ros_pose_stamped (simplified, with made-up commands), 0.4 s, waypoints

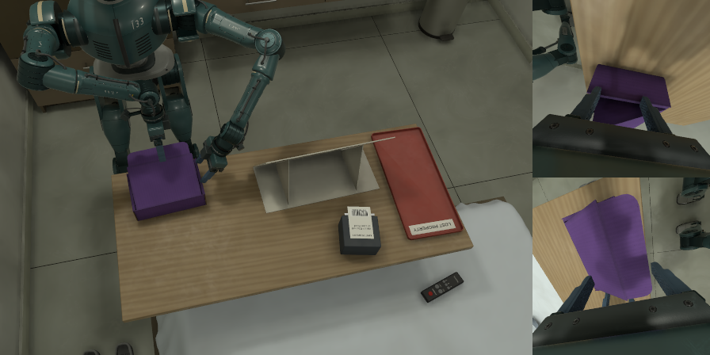R 419 56 975, 25 -1 -97, -97 -1 -25, 100. L 478 174 881, 3 -53 -84, 100 2 1, 69. Base. Camera 1333 138 2283, -48 15 -86, 24 97 4
right_pose: {position: {x: 0.4188, y: 0.0557, z: 0.9748}, orientation: {x: -0.706, y: 0.697, z: -0.092, w: 0.087}}
right_gripper: {position: 0.1003}
left_pose: {position: {x: 0.4775, y: 0.1742, z: 0.8812}, orientation: {x: 0.672, y: 0.686, z: -0.189, w: 0.204}}
left_gripper: {position: 0.0694}
base: {forward: 0.0000, left: 0.0000, turn_left: 0.000}

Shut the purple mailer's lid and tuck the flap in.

right_pose: {position: {x: 0.4126, y: 0.0543, z: 0.9498}, orientation: {x: -0.716, y: 0.689, z: -0.081, w: 0.076}}
right_gripper: {position: 0.1100}
left_pose: {position: {x: 0.4776, y: 0.1742, z: 0.8762}, orientation: {x: 0.673, y: 0.686, z: -0.188, w: 0.203}}
left_gripper: {position: 0.0697}
base: {forward: -0.0001, left: 0.0001, turn_left: 0.000}
